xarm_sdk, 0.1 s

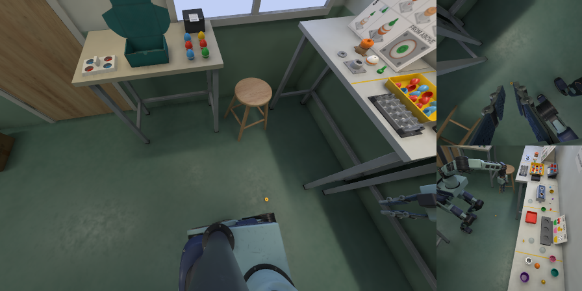R 530 169 730, 0 0 -100, -36 -93 0, 21. Base. Head 85 64. Camera -74 196 1296, 4 43 -90, 100 -9 0
arm.set_servo_cartesian([530.0, 168.8, 730.2, -179.8, 0.1, -21.1])
arm.set_gripper_position(132)
base.move(0.0, 0.0, 0.0)
head.move(84.7, 64.2)

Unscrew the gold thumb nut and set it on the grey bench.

arm.set_servo_cartesian([530.0, 168.8, 709.2, -179.8, 0.1, -21.1])
base.move(0.2, 0.0, 0.0)
